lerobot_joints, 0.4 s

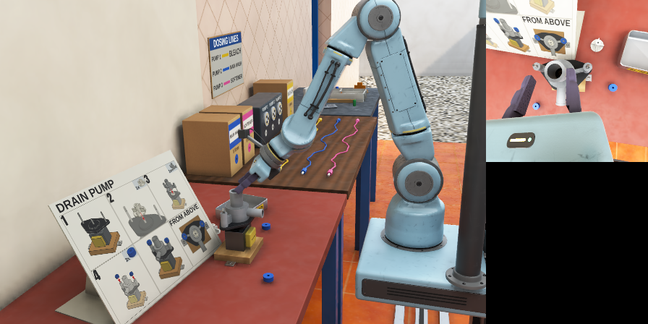R joints -6 11 13 141 -165 25 -23, 487 123 195, 74 15 -66, 19 -98 0, 52. Torso joints 546. Base. Camera 51 1283 643, 33 -89 -30, -94 -33 -5
{"j1.pos": -6.2, "j2.pos": 11.1, "j3.pos": 13.5, "j4.pos": 141.0, "j5.pos": -164.8, "j6.pos": 25.3, "j7.pos": -23.1, "grip.pos": 72, "t1.pos": 545.9, "forward.pos": 0.0, "left.pos": 0.0, "turn_left.pos": 0.0}

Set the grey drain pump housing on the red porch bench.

{"j1.pos": 4.1, "j2.pos": 19.9, "j3.pos": 25.9, "j4.pos": 140.1, "j5.pos": -163.4, "j6.pos": 35.0, "j7.pos": -31.9, "grip.pos": 72, "t1.pos": 546.0, "forward.pos": 0.0, "left.pos": 0.0, "turn_left.pos": 0.0}
